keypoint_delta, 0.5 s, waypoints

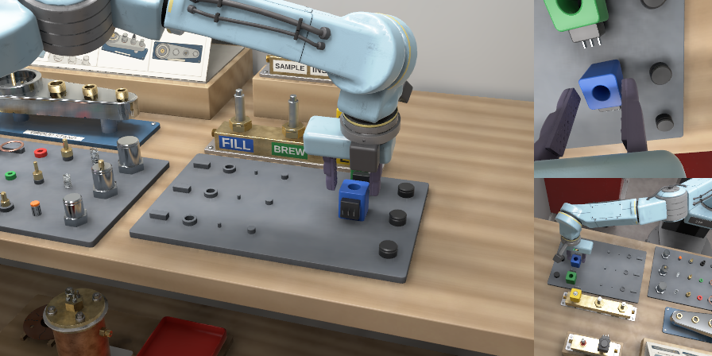R 118 440 768, 7 97 23, 95 0 -31, 44. Camera 496, -1 49 87, 100 3 0

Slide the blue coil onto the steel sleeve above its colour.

R497510501501500501501500501
